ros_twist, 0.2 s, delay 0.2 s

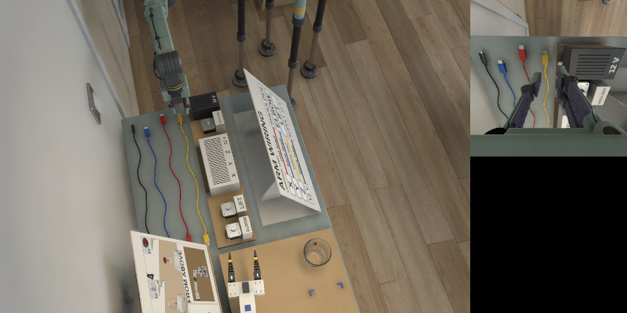R 796 73 103, 0 0 -100, -73 68 0, 27. Base. Camera 1368 716 1504, -34 -25 -91, -55 83 -2

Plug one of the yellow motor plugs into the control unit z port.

twist: {linear: {x: 0.002, y: 0.000, z: -0.001}, angular: {x: 0.00, y: 0.00, z: 0.00}}
gripper: {position: 0.027}
cmd_vel: {linear: {x: 0.000, y: 0.000}, angular: {z: 0.00}}
